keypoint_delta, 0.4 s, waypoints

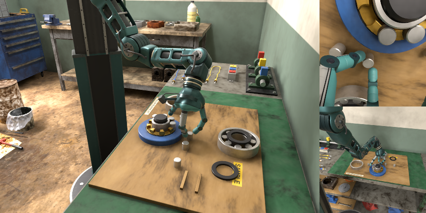R 96 457 713, 0 100 0, 49 0 87, 90, tips 0 -24 153, 97 56 135, -21 12 153. Base. Camera 502, 0 46 89, 100 1 0

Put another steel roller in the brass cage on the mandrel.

R500505500503500504498500496t500502500i500500500m503499500 B500500500
